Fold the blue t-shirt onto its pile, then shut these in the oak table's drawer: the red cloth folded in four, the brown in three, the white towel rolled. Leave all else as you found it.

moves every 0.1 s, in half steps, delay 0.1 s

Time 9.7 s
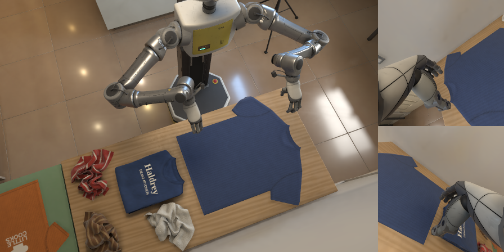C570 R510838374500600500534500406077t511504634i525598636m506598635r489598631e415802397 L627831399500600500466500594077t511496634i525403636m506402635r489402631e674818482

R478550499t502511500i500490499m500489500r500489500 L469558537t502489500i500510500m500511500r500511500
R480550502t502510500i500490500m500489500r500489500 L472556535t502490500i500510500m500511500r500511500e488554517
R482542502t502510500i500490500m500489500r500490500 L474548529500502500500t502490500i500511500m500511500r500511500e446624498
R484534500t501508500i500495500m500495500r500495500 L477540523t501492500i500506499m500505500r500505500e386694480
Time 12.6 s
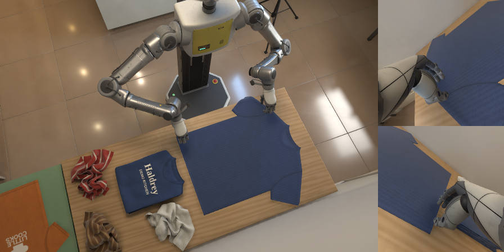C570 R493888373500600500533500405035t514525634i525577636m506577635r489577631e401820416 L614886417500600501468499595035t514475634i525423635m506423635r489423631e646871511

R494540501 L465548540e473522543
R494540501 L465548538e471520543
R496540502 L463546538e471516541
R496540502 L465546536e473514539
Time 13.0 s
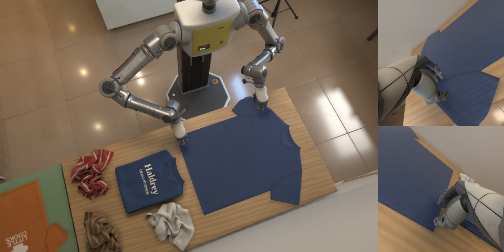C570 R492897373500600500533500406035t514525634i525577636m506577635r489577631e401825418 L606897425500600500468500595035t514475634i525423635m506423635r489423631e640876521

R498532502 L479538524e482508530
R498526502 L493530509e492504517
R500524502 L500526502e497502510
R502522502 L502524502
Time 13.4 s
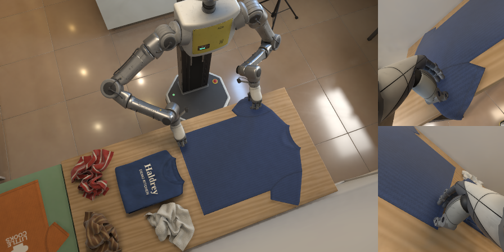C570 R491905372500600500533500405035t514525634i525577636m506577635r489577631e401829419 L601905430500600500468500595035t514475634i525423635m506423635r489423631e635878528

R500512502 L502514502
R500502502
hold
R502498502
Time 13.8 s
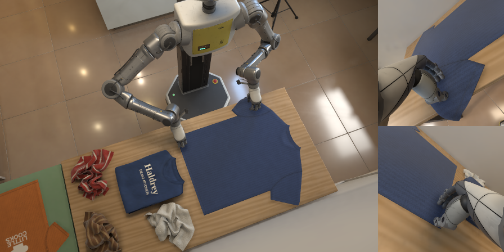C570 R491909372500600500533500405035t514525634i525577636m506577635r489577631e402831420 L601909430500600501468500595035t514475634i525423635m506423635r489423631e635878529

hold
hold
L502496502
hold
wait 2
